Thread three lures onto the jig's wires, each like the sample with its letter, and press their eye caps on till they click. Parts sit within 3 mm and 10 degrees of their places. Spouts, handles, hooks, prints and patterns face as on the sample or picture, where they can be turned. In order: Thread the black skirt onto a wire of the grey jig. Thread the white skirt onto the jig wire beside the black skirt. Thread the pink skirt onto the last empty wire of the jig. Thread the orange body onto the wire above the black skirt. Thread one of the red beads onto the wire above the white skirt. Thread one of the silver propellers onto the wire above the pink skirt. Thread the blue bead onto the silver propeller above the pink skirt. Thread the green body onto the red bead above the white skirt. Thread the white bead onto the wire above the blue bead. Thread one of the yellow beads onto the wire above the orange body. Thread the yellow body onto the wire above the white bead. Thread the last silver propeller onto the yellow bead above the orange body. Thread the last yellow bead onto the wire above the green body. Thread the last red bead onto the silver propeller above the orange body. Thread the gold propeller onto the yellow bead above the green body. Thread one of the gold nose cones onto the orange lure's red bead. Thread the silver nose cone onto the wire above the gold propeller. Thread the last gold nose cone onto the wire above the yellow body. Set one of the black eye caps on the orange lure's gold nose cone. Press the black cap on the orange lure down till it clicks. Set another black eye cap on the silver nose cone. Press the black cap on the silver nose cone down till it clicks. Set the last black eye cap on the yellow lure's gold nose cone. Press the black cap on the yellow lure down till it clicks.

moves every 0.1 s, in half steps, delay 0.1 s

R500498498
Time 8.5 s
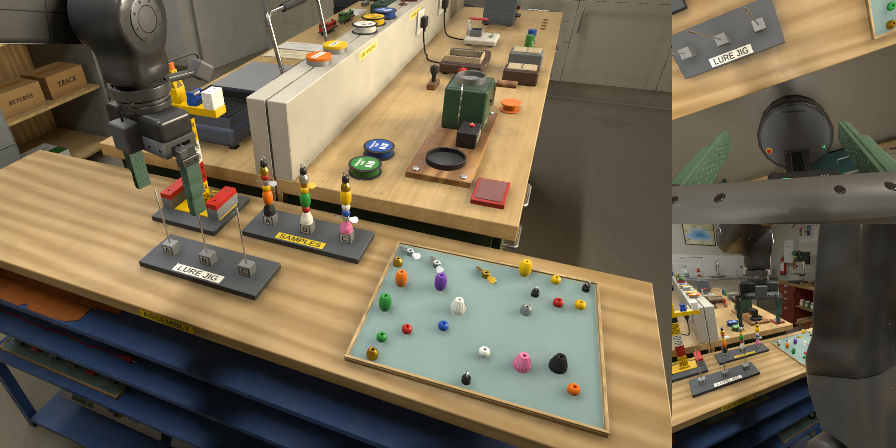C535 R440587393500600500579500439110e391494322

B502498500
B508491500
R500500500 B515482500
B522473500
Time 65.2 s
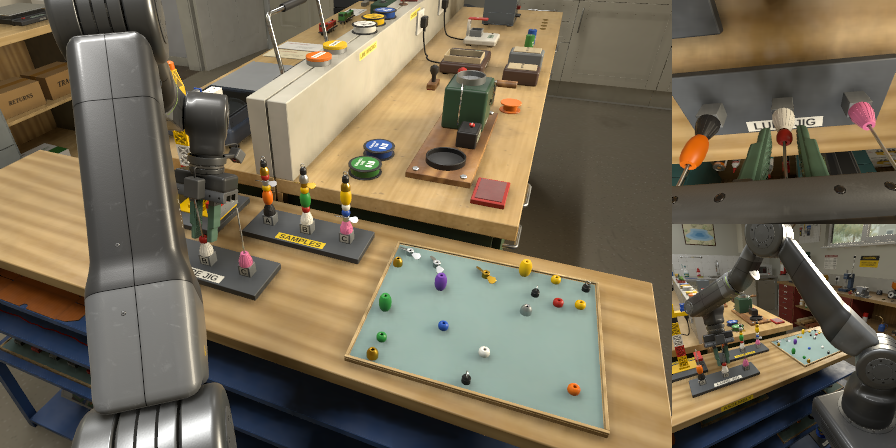C535 R433638438486594469591500460025e442525382

R500440496
R500412496
R502398498
R506390498
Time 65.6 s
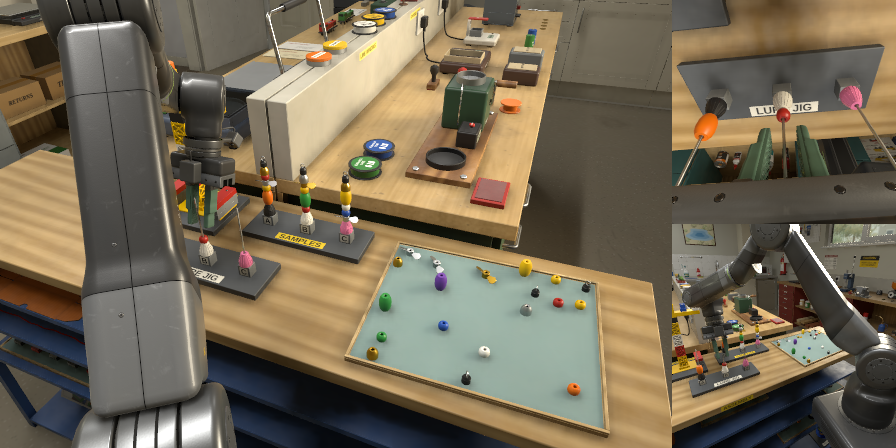C535 R433626437486594469591500460025e443520377

R516394496
R548418495498494500500
R582446494500488500500
R602476492500486500500
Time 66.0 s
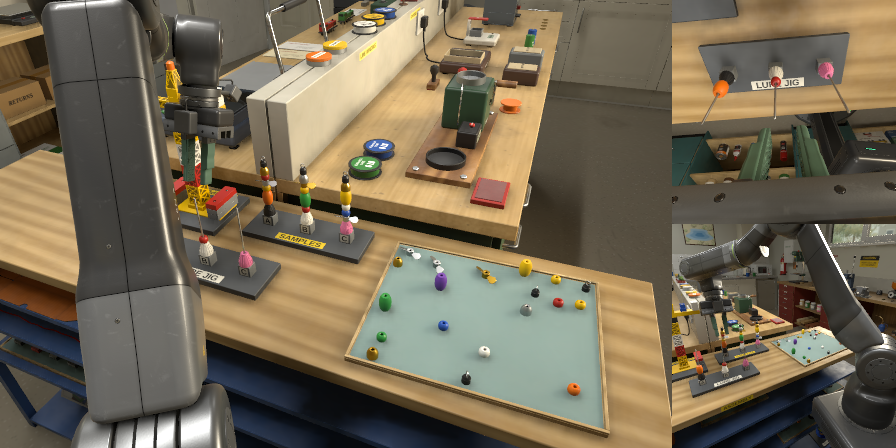C535 R438605437487594469592500461025e447514370

R610492490500484500500
R612500491498482500500
R610500492500482500500
R610504492500484500500
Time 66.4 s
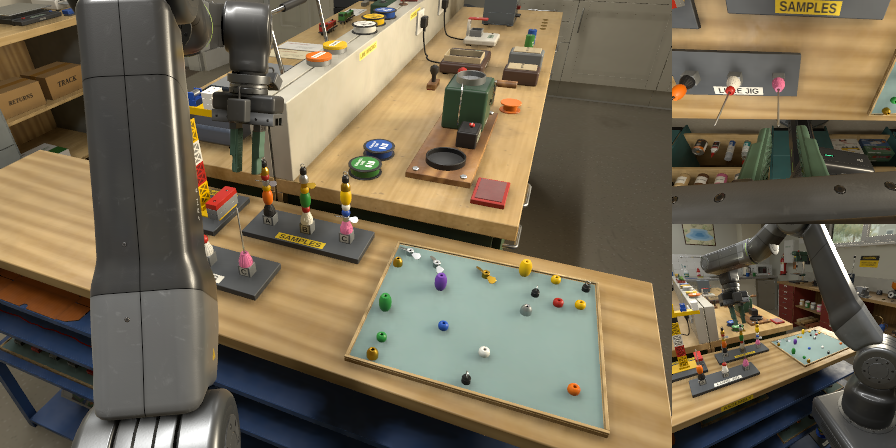C535 R462601436490594467596500473025e456513369

R610508490500484498500
R610514490500482498500
R608518490500482498500
R606524492500484500500
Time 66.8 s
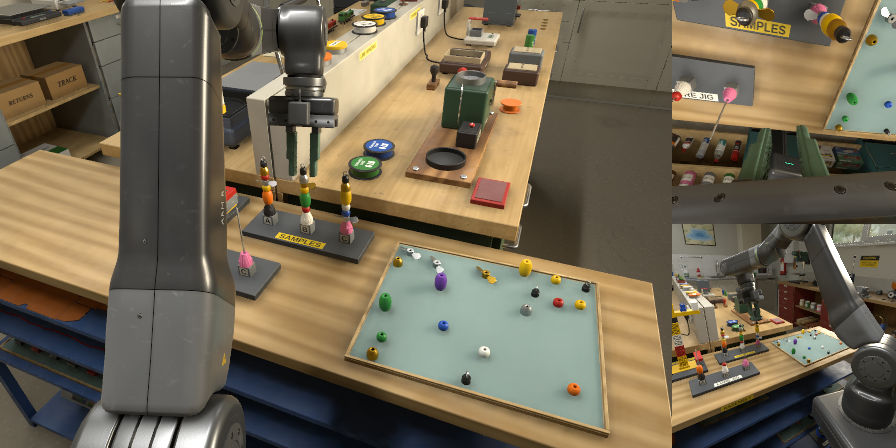C535 R486604435495594466599500485025e465514372

R604532492502484500500
R602540492502482498500
R598546492500482498500
R592556492500484498500
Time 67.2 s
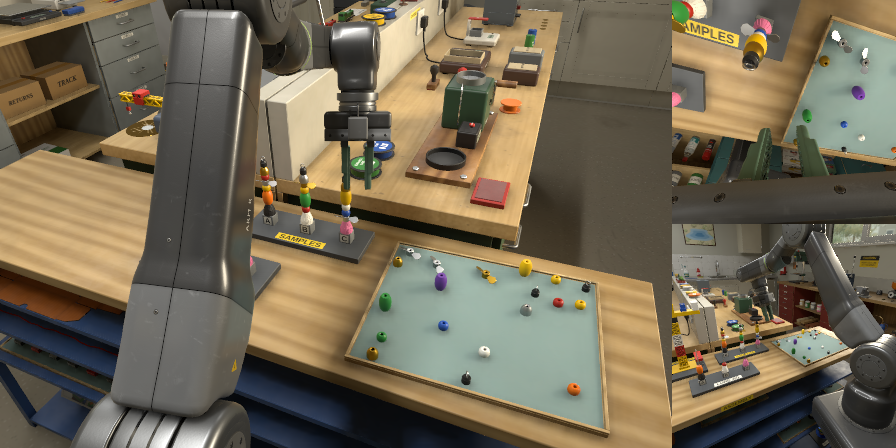C535 R509611434499594466600501498025e475519376

R588566492500484498500
R582572492502482500500
R576576494502484500500
R572576494500486498500
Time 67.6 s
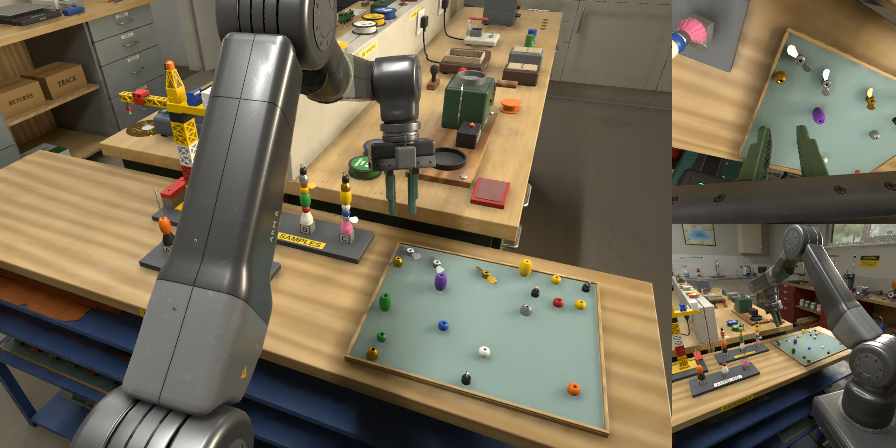C535 R529625432503594466599501511025e485527382

R564572495500490498500
R550554495
R532534495502498500500
R516516498
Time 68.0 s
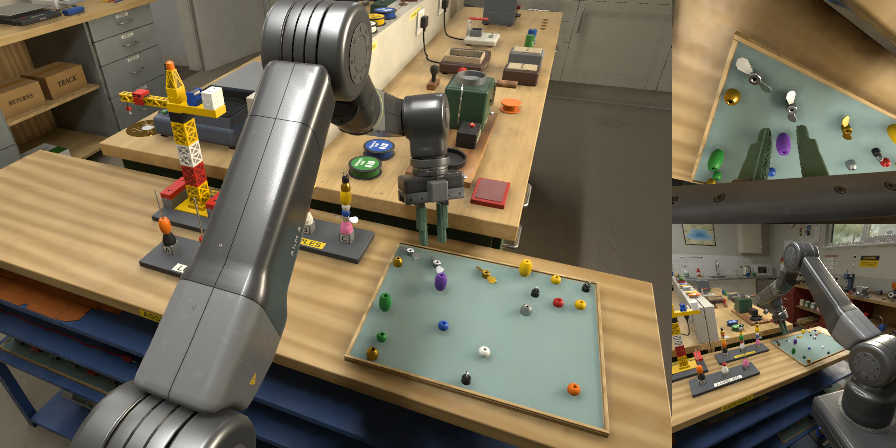C535 R543641432506594466598500518025e494538387

R504504498
hold
hold
hold
hold
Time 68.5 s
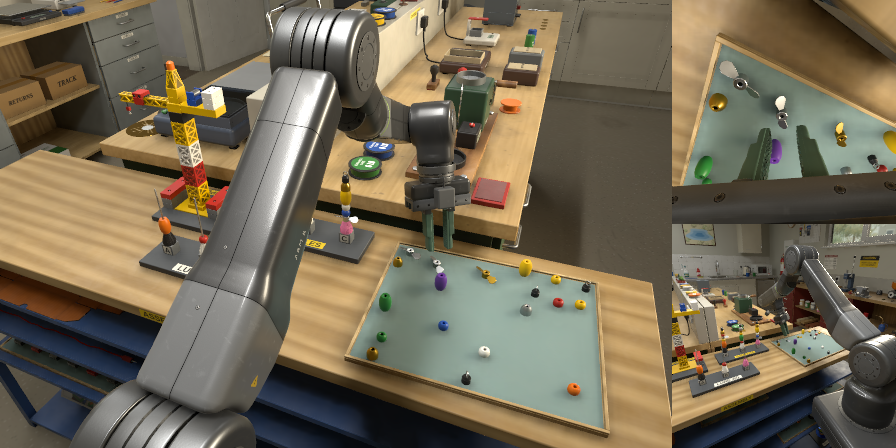C535 R545643432506594467598500519025e495539387

R498498498
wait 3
R498524498500504500500
R498546498500506500500
R500544498
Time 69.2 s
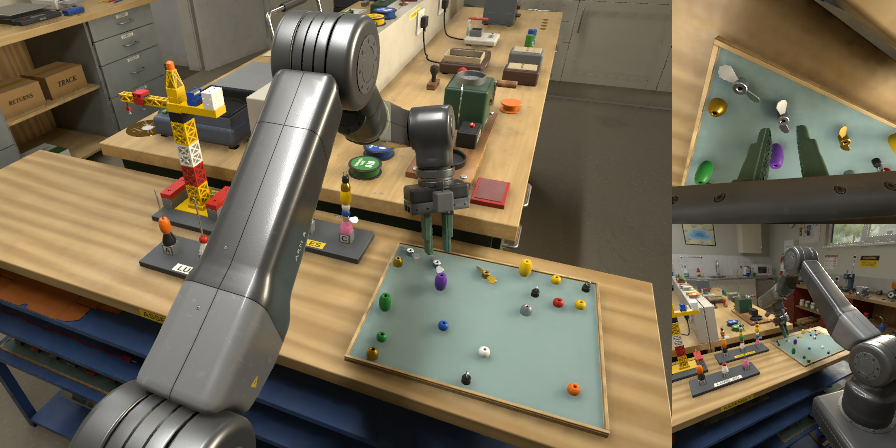C535 R545647432506594466599500517025e496540388

R500528496
R498514496
hold
hold
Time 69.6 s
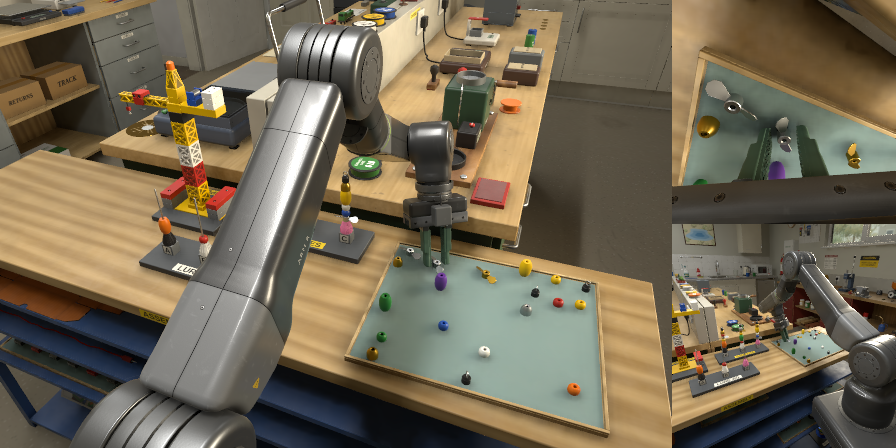C535 R545652431505594466599500517025e497544390

R500498498500500500485
hold
hold
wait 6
R500498498500500500496
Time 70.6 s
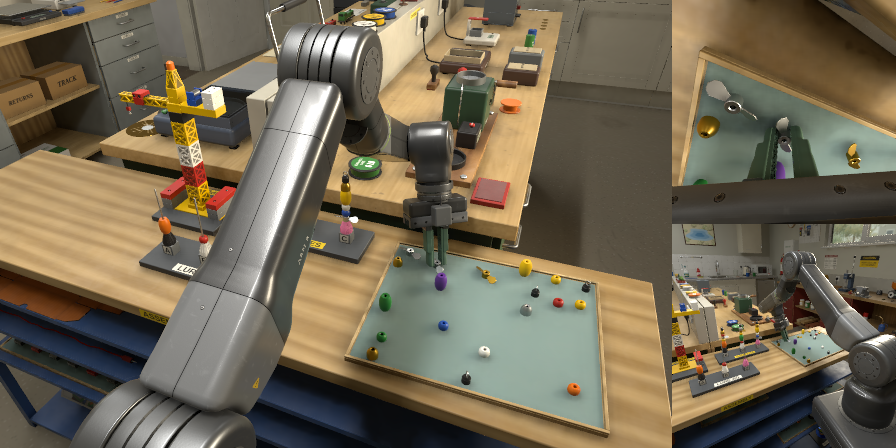C535 R545652431505594466599500517013e497544390

hold
R500498498500500500496
R500498498500500500504
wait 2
R496470498
R490442498500502500500
R472432499502512500500
R454440497500522500500
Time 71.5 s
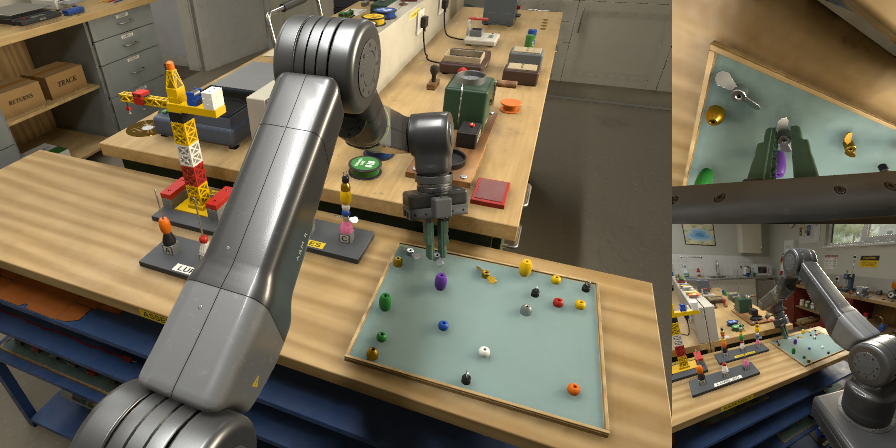C535 R544646431505594466599500516013e495540388

R450450497500530500500
R452462497500536500500
R454470497500538500500
R454472497500538502500
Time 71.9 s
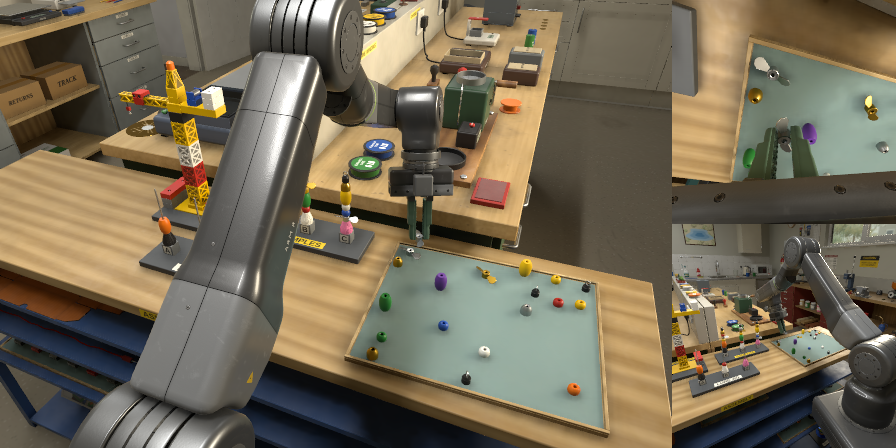C535 R534635431498594466600500494013e491533384

R452472497500538502500
R452472495500540500500
R452472495500540500500
R452474495500538502500
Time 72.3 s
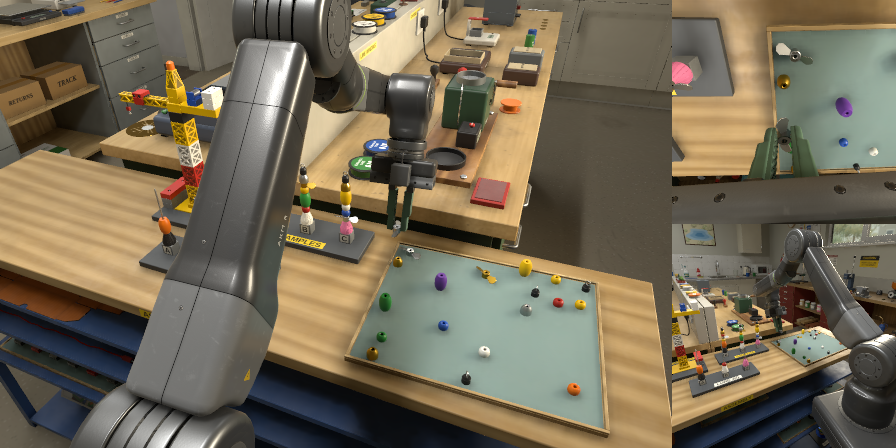C535 R523629431488594468594500465013e487528381

R452474497500538502500
R452472497500538500500
R452472497500538500500
R454472497500538502500
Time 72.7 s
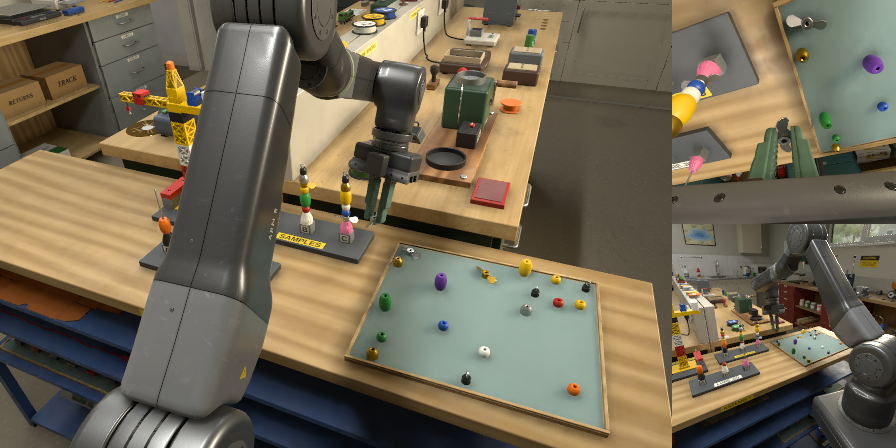C535 R512624430479594473579500439013e483522377

R454474497500538502500
R452474497500538500500
R450474495500538500500
R450474495500538500500
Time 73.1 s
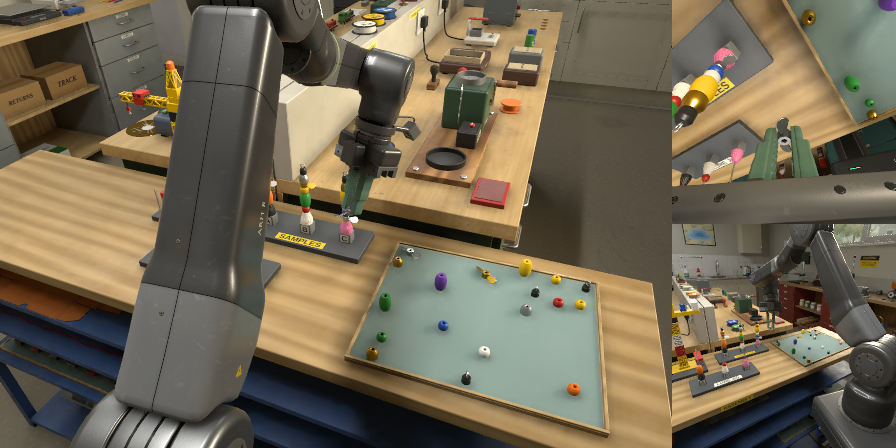C535 R502618430472594480558500419013e479516371

R450478497502538500500
R450480497502538502500
R450480495500538502500
R450482495500538500500
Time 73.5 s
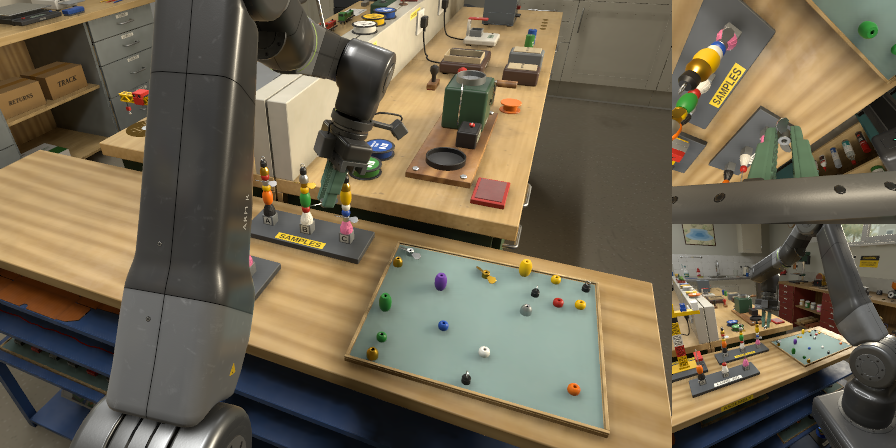C535 R491613430467594490532501405013e475510364

R448484497500538500500
R448486497500538500500
R446488495500538500500
R446490495500538500500
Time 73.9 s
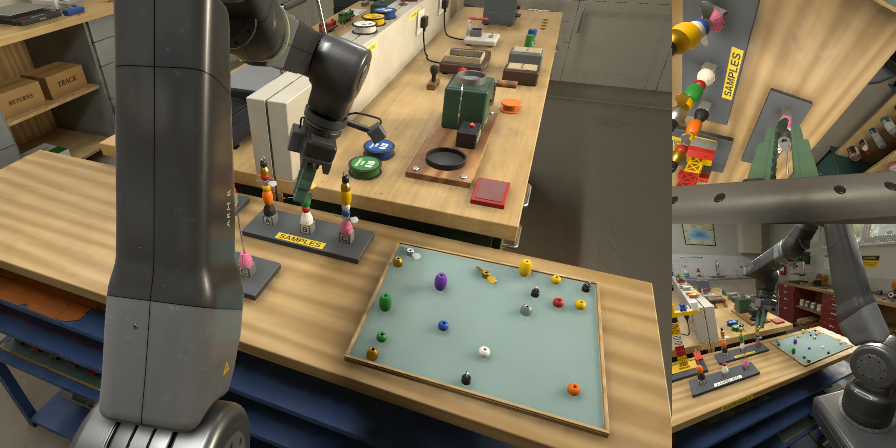C535 R479610429466594499503500400013e469505357

R446492495502538502500
R444494495502538502500
R440494495500536500500
R434498497500530500500
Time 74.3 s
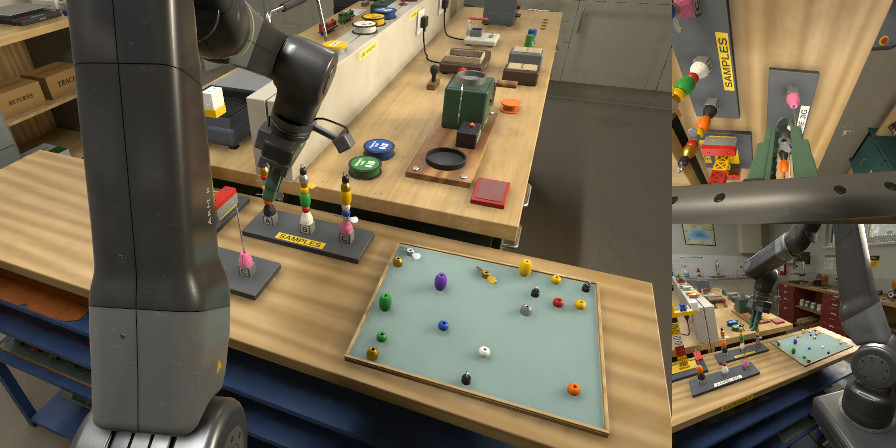C535 R467609428467594510473500404013e464501349

R440500497500518500500
R456500495
R478500496
R494500498
